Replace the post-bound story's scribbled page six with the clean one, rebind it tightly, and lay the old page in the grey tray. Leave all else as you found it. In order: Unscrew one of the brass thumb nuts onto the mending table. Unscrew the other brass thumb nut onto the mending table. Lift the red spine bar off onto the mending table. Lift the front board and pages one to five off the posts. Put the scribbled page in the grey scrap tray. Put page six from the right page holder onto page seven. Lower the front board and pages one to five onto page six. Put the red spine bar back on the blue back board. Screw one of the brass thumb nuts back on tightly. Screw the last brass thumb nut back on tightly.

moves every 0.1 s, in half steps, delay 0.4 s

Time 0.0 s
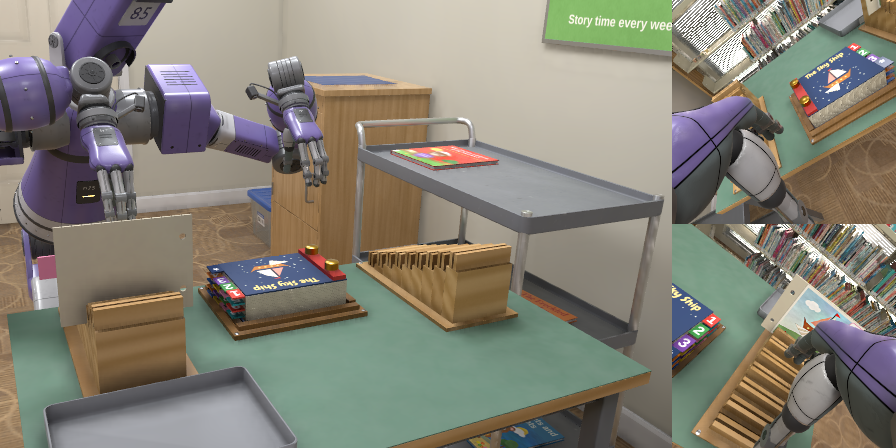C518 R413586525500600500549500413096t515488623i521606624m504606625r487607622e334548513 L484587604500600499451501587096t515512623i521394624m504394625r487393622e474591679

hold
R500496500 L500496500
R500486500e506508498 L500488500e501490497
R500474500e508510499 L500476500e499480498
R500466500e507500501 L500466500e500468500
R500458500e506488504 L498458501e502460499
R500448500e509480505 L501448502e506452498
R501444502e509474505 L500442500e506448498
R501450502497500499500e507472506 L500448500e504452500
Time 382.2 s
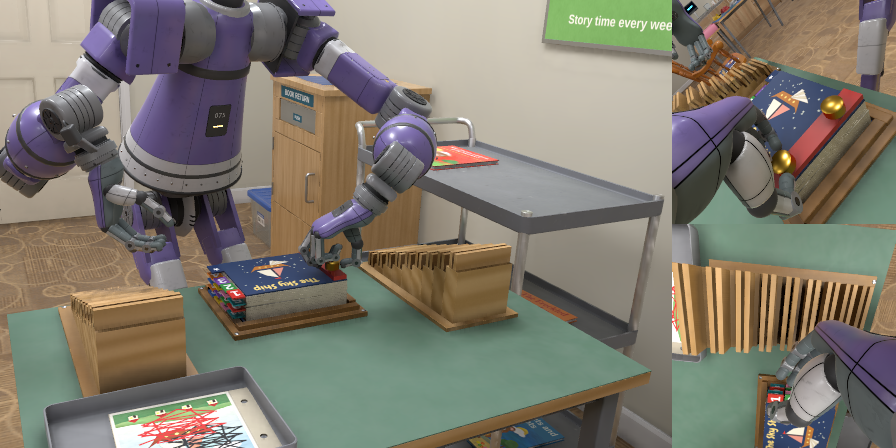C518 R435587503591542495458591502028t515526625i521568626m504569625r488569621e361577557 L501614538500600501599500512018t517476607i517430608m506457574r490459566e537554608

L501504502
hold
hold
hold
Lt501495500i501505500
hold
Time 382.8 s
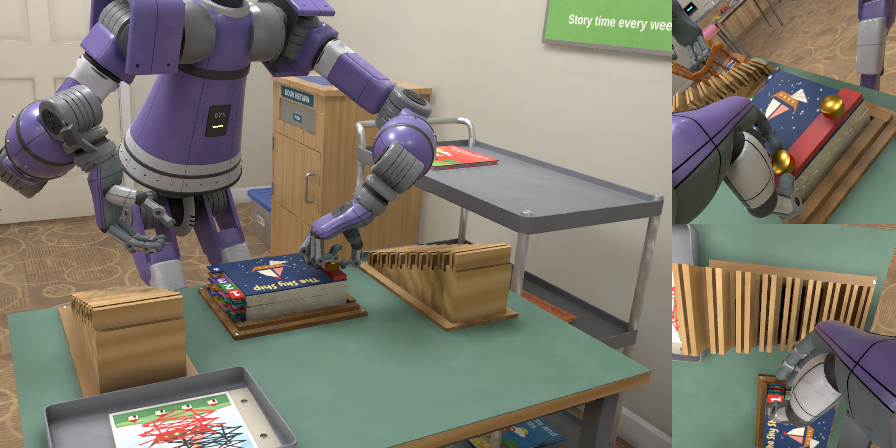C518 R435587503591542495458591502028t515526625i521568626m504569625r488569621e361577557 L502614538500600500599500512018t517476607i517430608m506457574r490459566e537554609

L500500500500502500500t500496500i500505500
Lt499502500i500505500
L498500501500502500500i500505500
L498500501500502500500t500501499i500501499
L500500500499526498500t501490496i502509495m500500498r500500499
L500500500499568498500t502480491i504517489m500500497r500500497
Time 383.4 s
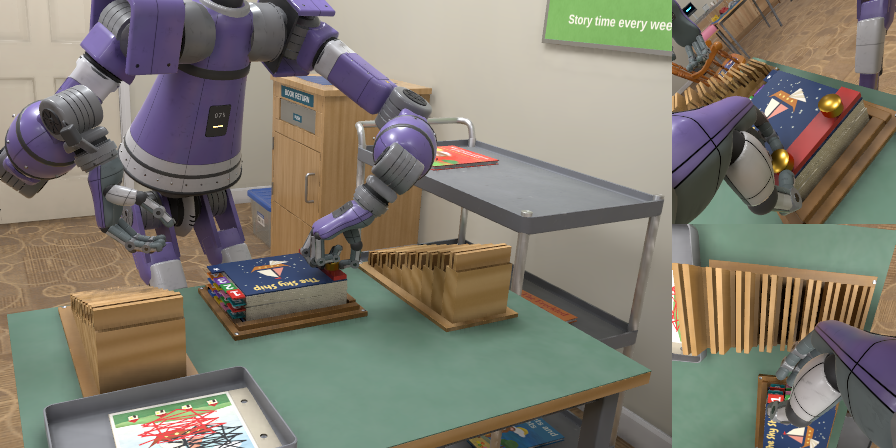C518 R435587503591542495458591502028t515526625i521568626m504569625r488569621e361577557 L502614538500600500599500511012t517473607i517435608m506457574r490459566e537554609

L498498501500596500500t503475488i505523485m500500497
L498498501500606500500m500500497r500500497
L498498501500606500500t502475487i505524485m500500497r500500497
L497498503502608499500t502475487m500500497
L499496503502596499500m500500497r500499497
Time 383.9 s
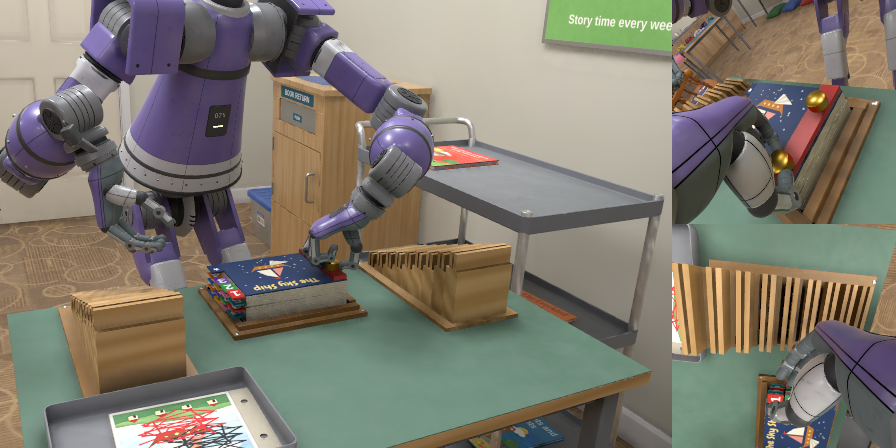C518 R435587503591542495458591502028t515526625i521568626m504569625r488569621e361577557 L502615538500600500597500477010t518472606i518438607m507456572r490459564e534553603

L498496501502574499500
L498498501499560498500i505524483m500500497r500499497
L498498501499556498500
L498498501499554498500m500500497r500499498
L498498501500554500500
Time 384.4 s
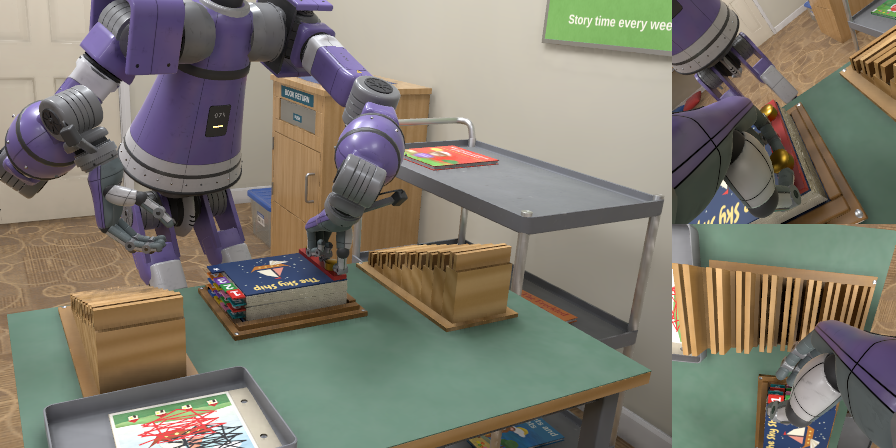C518 R435587503591542495458591502028t515526625i521568626m504569625r488569621e361577557 L501615539499600500541500409008t518471607i518438608m507456567r490459559e519547584

L499498503500554500500
L499498503500554500500t502476485m500499499r500499499
L498498501500554500500
L498498501500554500500e506496504
L501498502500554500500e510502509
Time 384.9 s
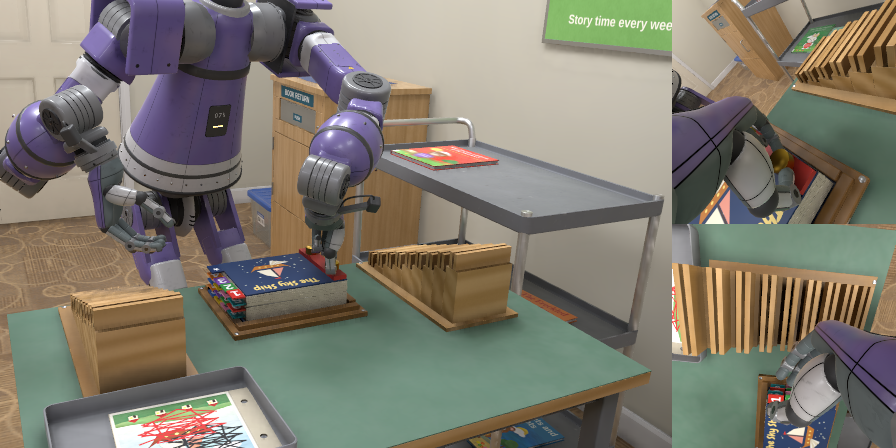C518 R435587503591542495458591502028t515526625i521568626m504569625r488569621e361577557 L501615539500600500491500400008t518471607i518438608m507456564r490457557e515544580

L501498502500552500500e513508512
L500498500499554498500e516508513
L502498499500554500500e519506514
L500498500500546500500
L498498501498532501500
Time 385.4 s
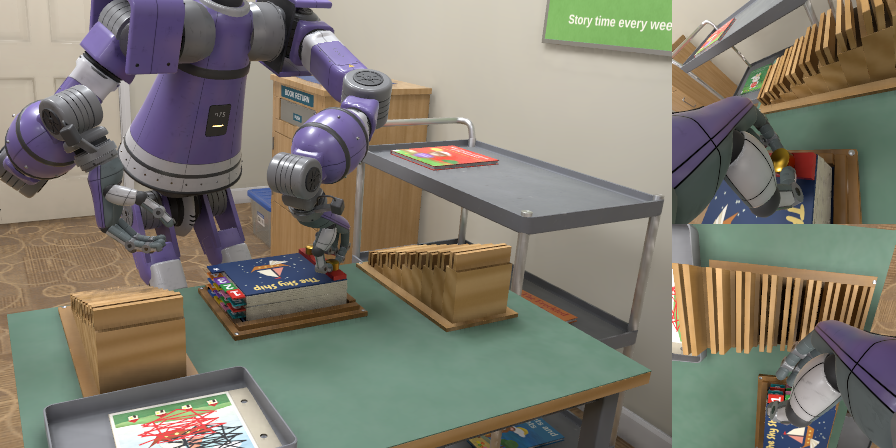C518 R435587503591542495458591502028t515526625i521568626m504569625r488569621e361577557 L501615539500600500445500417009t521470607i518437608m507455563r490456556e516543580

L498498501498522501500t497477486e511480500
L498498501500518500500
L498498501500520500500e507480497
L498498501500520500500
L498498501500518500500
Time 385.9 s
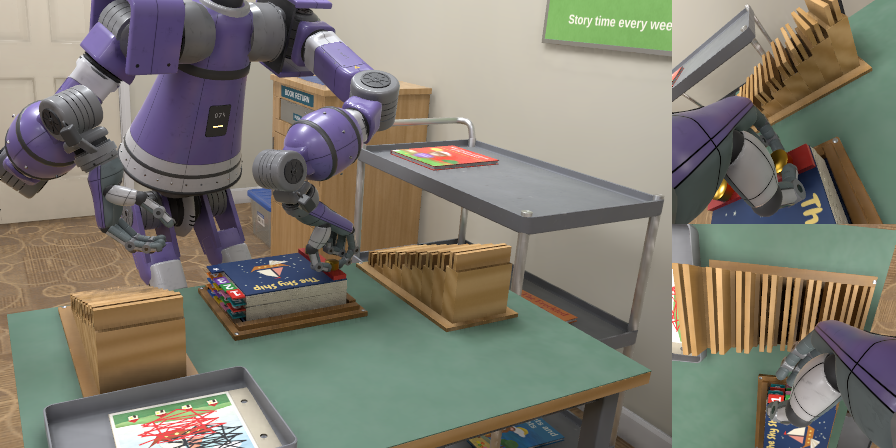C518 R435587503591542495458591502028t515526625i521568626m504569625r488569621e361577557 L502615539500600500417500444007t523469606i518438608m507455563r490456556e520544583

L500500500500492500500t495478486
hold
hold
hold
hold
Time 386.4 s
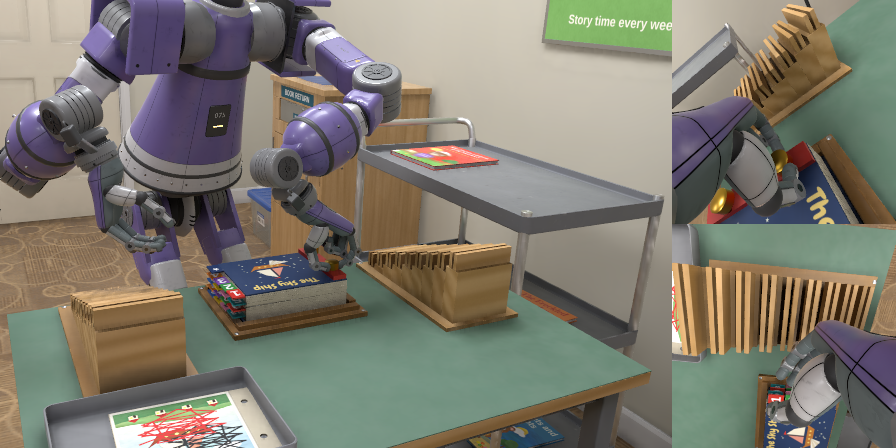C518 R435587503591542495458591502028t515526625i521568626m504569625r488569621e361577557 L502615539500600501410501456007t523469606i518438608m507455563r490456556e521540582

Lt497488494i503514492
Lt499500500i500501500
Lt500501500i500499500
Lt500502500
Lt500502500i500499500
Lt499503499i500499499
Lt496507499i499494499m500501504r500502504
Lt494507500i499494499m500500506r500503506
Lt495503500i499496500m500500506r500503507
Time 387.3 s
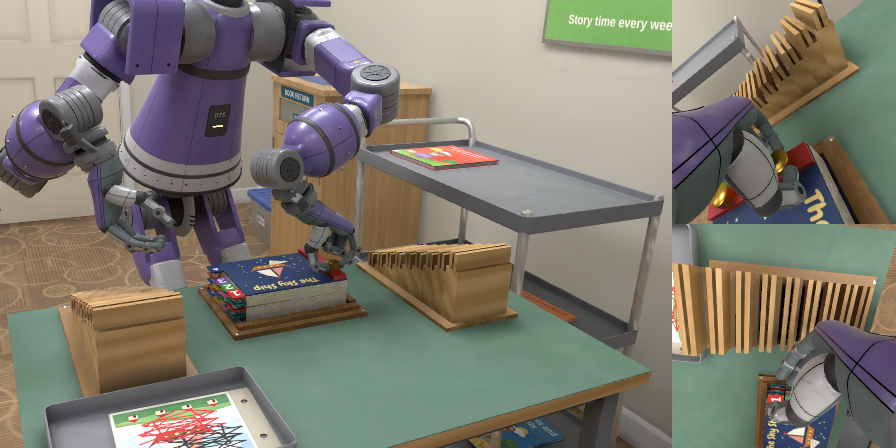C518 R435587503591542495458591502028t515526625i521568626m504569625r488569621e361577557 L502615539500600501413500451011t523471607i518435608m507455563r490456556e520541582

Li500499500m500500506r500501506
Lt499498500m500501505r500500504
L499498503m500501504
L497498503r500500501
L497498503498500501500r500500501
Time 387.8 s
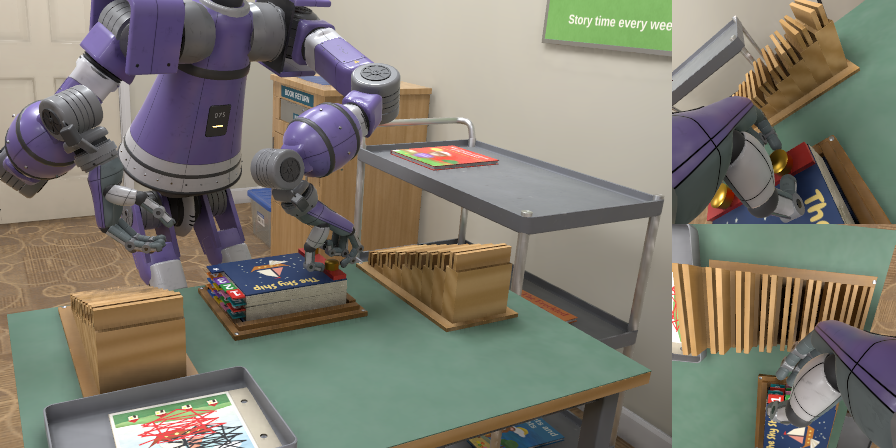C518 R435587503591542495458591502028t515526625i521568626m504569625r488569621e361577557 L502615539500600501413500451020t517478606i517429608m507456569r490460562e520541582

L498498501
L500498500
hold
hold
L500500500500502500500t501496500i501505500
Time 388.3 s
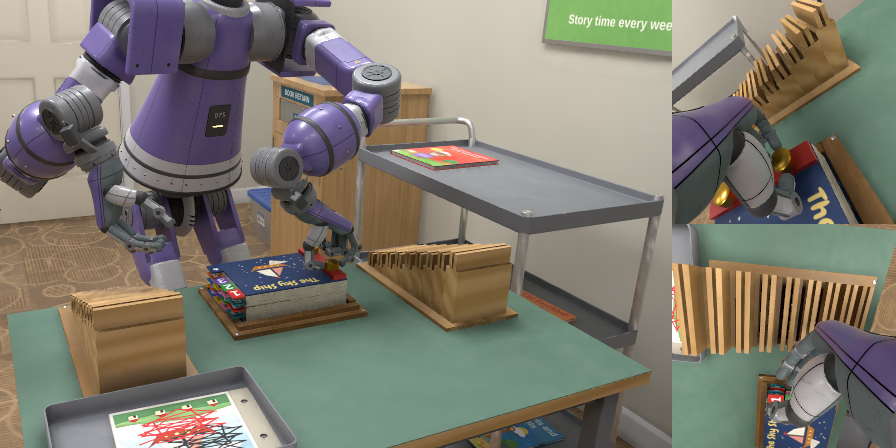C518 R435587503591542495458591502028t515526625i521568626m504569625r488569621e361577557 L501614540500600500413500451018t517476606i517429608m507457574r490460566e521541583

hold
Li500505500
Lt500498500i500505500
L500500500500502500500t500502500i499500500
Lt500493497i501509496m500500499r500500499
L500500500500502500500t502483492i504517490m500500497r500500497
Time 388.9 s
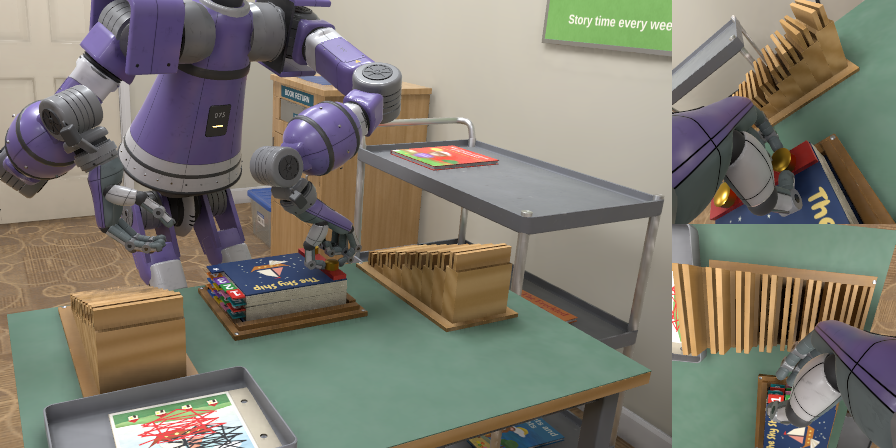C518 R435587503591542495458591502028t515526625i521568626m504569625r488569621e361577557 L501614540500600500412500452013t517473606i518434608m507457574r490460566e521540583

L500500500500504500500t502476488i505523485
L500500500500510500500t502477488m500500497r500500497
L502500499500518500500t501475487i502525484m500500497r500500497
L500500500500522500500m500500497
L501500502500522500500m500500497r500500497
L501502502500522500500i506525483m500500497r500499497
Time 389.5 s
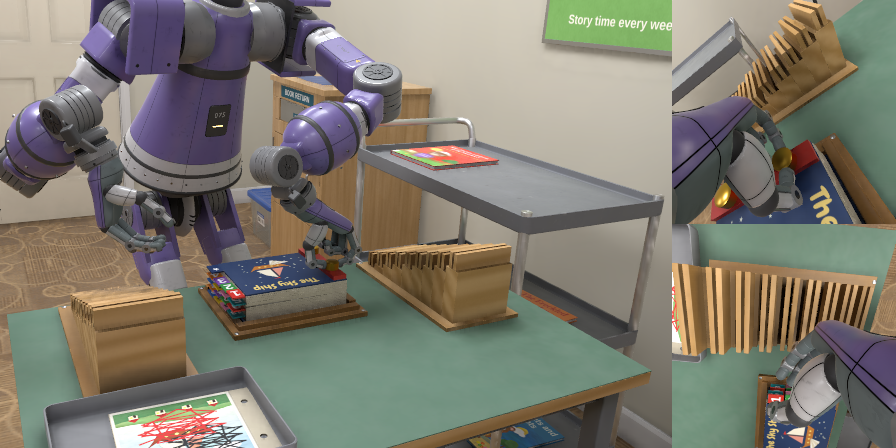C518 R435587503591542495458591502028t515526625i521568626m504569625r488569621e361577557 L501614540500600500411500454010t519471606i521436608m507457571r490459564e521540583

L500502500500522500500
L500502500500520500500t500475485m500500497r500499497
L500502500500520500500
L501502497500516500500
L501502497500512500500m500499499r500499499
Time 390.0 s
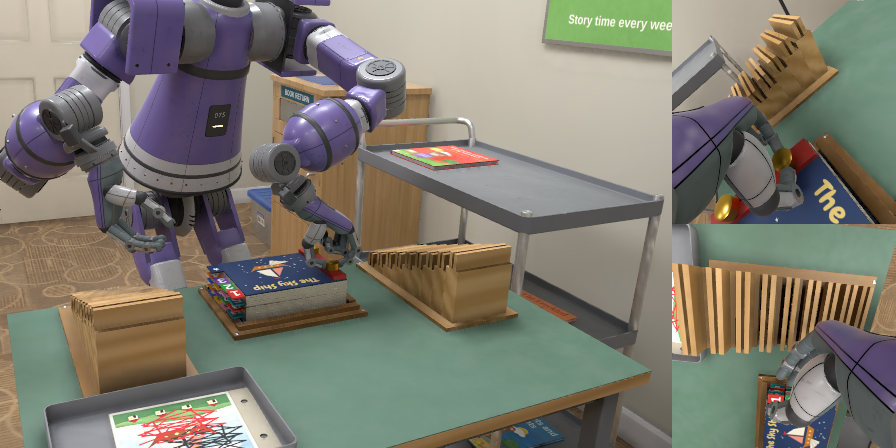C518 R435587503591542495458591502028t515526625i521568626m504569625r488569621e361577557 L501614540500600499405500469010t520471607i517436608m507457567r490459560e523538584

L501502497500510500500
L501502497500510500500
L501502497500508500500t496476486i506526482m500499499
L500502496500508500500
L500502496500510500500
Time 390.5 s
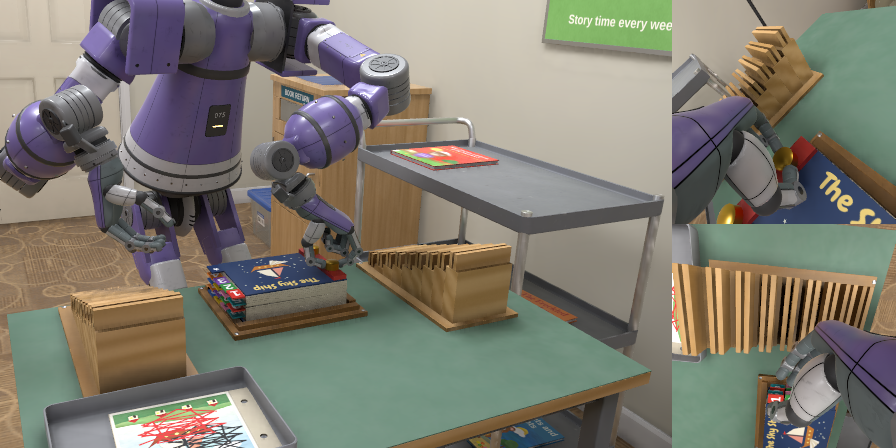C518 R435587503591542495458591502028t515526625i521568626m504569625r488569621e361577557 L501614540500600499401500485009t523471607i517435609m507457564r490458556e525536584

L501502497500510500500
L499502498500508500500
L499502498500508500500
L499502498500508500500
L499502498500510500500t495476485i506526481
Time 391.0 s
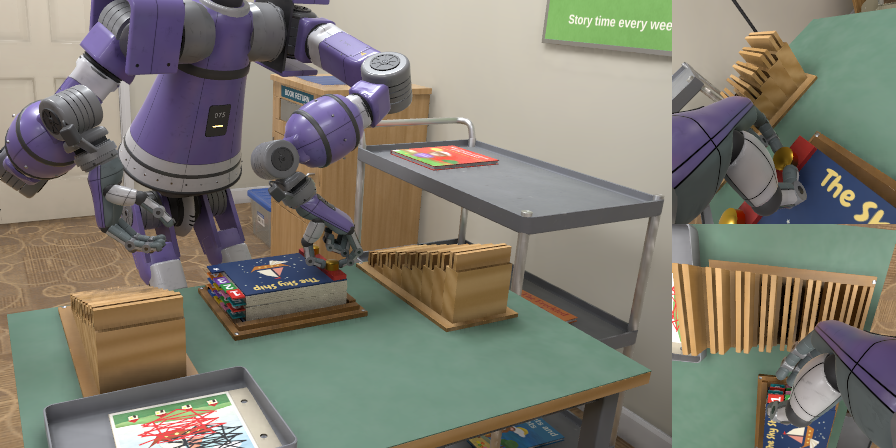C518 R435587503591542495458591502028t515526625i521568626m504569625r488569621e361577557 L502614540500600500400500492010t523470607i517435609m507455563r490457556e526535585

L500502496500516500500
L500502496500520500500
L499502496500518500500
L499502496499512503500
L498502494499510503500
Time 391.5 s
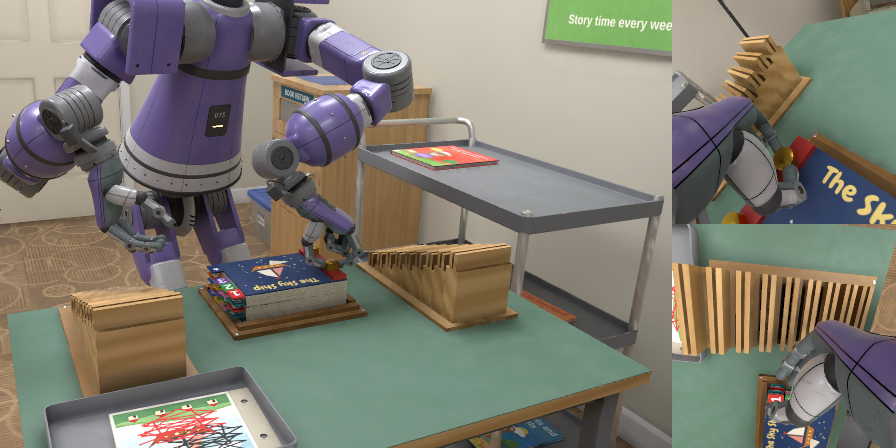C518 R435587503591542495458591502028t515526625i521568626m504569625r488569621e361577557 L502614540500600500400500498010t523470607i517435609m507455563r490457556e527535585

L498502494501508502500
L498502494500508500500
L499500498500500500500t496477485
hold
hold
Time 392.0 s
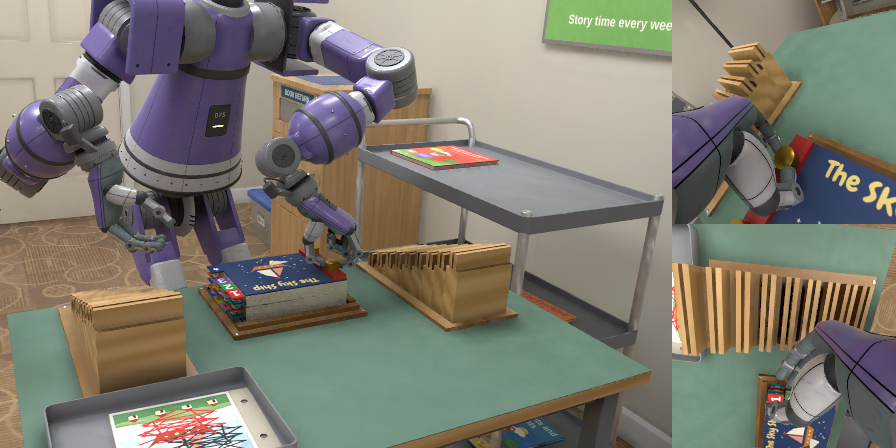C518 R435587503591542495458591502028t515526625i521568626m504569625r488569621e361577557 L502614541500600500400500509009t521470607i517436608m507455563r490457556e528533586

hold
hold
L499500498500508500500
L501500497500514500500
L501500497501516502500
L500500496501516502500
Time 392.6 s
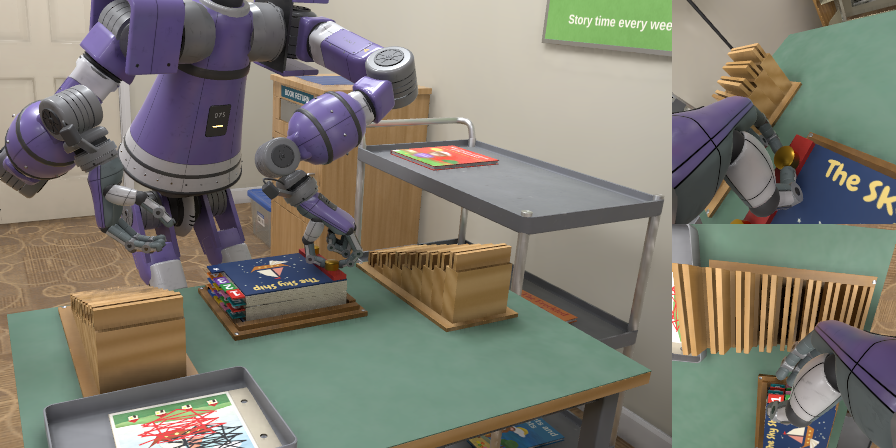C518 R435587503591542495458591502028t515526625i521568626m504569625r488569621e361577557 L502614541501600500400501510009t520470607i517436608m507455563r490457556e528533586

hold
L500500496498506501500
hold
hold
L500500500500500500500
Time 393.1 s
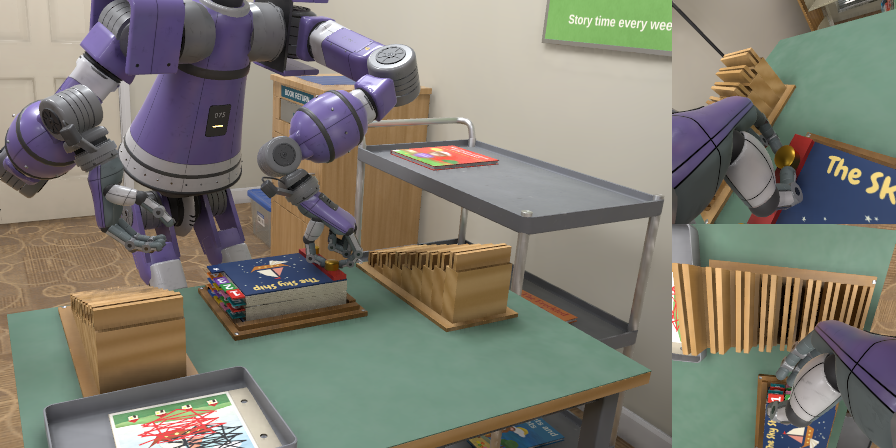C518 R435587503591542495458591502028t515526625i521568626m504569625r488569621e361577557 L502614541501600500402501518009t520470607i517436608m507455563r490457556e529532586

hold
hold
hold
Lt499480488i505523484
Lt498491496i502511495
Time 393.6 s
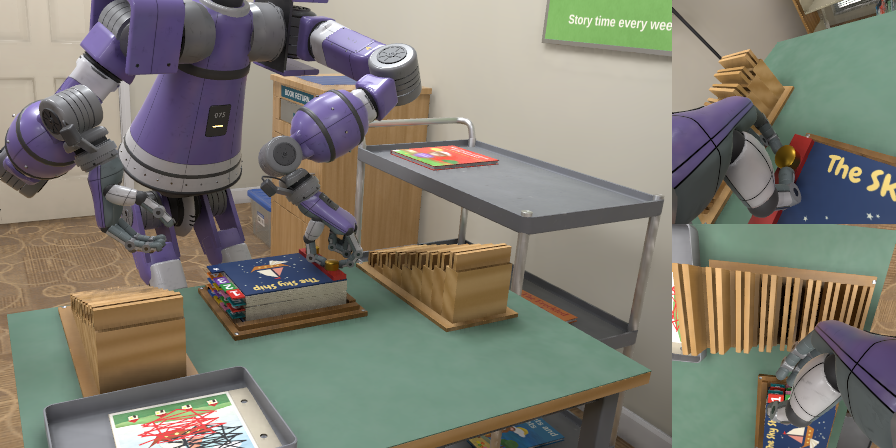C518 R435587503591542495458591502028t515526625i521568626m504569625r488569621e361577557 L502614541501600499402501519009t518470607i517436608m507455563r490457556e530532587

Lt500501500i500500501
Li500499500
Lt501502500i500498500
Lt500503500i500497499
Lt499505500i499495499m500500501
Lt499505499i499495499m500501505r500502505
Li500497500m500502507r500501505
Lt499501500m500502508r500500506
Li500501500m500500506r500501506
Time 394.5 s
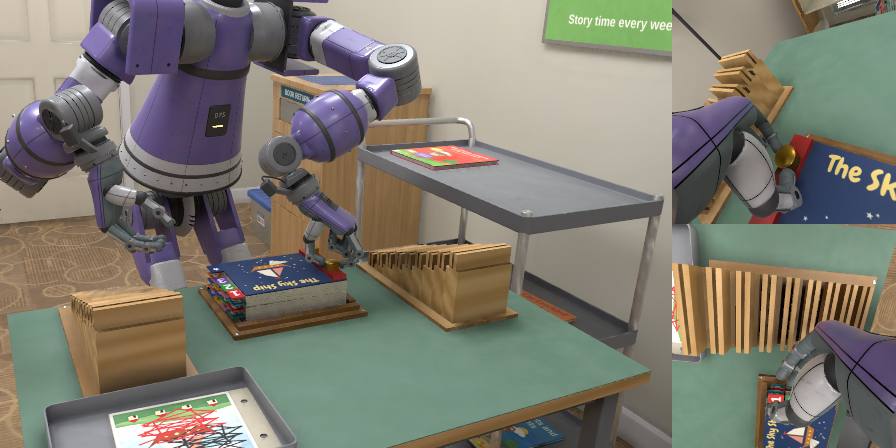C518 R435587503591542495458591502028t515526625i521568626m504569625r488569621e361577557 L502614541501600500402501520013t518473607i517433608m507455563r490457556e530532587

L500500496m500499504
L499502492501502502500m500499503
L498502490r500500501
hold
L499500496
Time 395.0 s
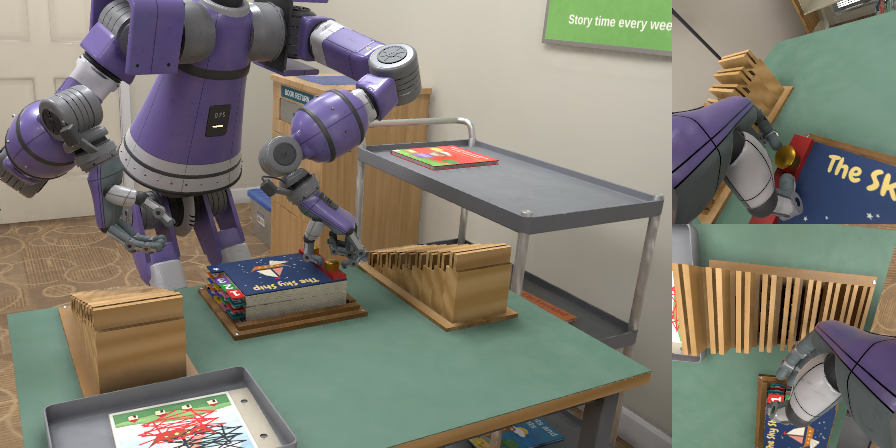C518 R435587503591542495458591502028t515526625i521568626m504569625r488569621e361577557 L502614541501600500402501520018t517477607i517430608m507457572r490459564e530532587

hold
hold
hold
L501500502
L501500504
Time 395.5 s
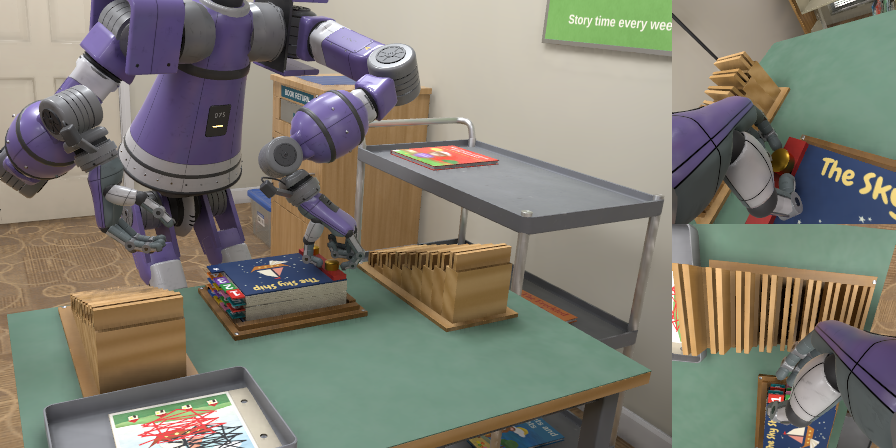C518 R435587503591542495458591502028t515526625i521568626m504569625r488569621e361577557 L502614539500600500402500521018t517476607i517430608m507456574r490460566e529532586

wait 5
L499500498
hold
hold
hold
Lt501495500i501505500
hold
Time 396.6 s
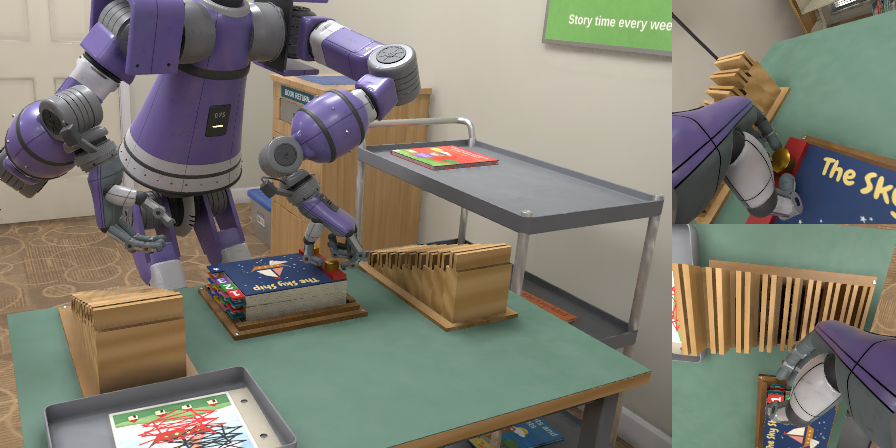C518 R435587503591542495458591502028t515526625i521568626m504569625r488569621e361577557 L502614539500600500402500521018t517476607i517430608m507456574r490460566e529532586

Li501505500
L500500500500502500500i500501500
Lt500499498i501504498
Lt500489494i502514493m500500497r500500498
L500500500500502500500t502480489i504522487r500500497
Lt503477488i505523485m500500497
L500498500500506500500t503475487i505525485m500500497r500500497
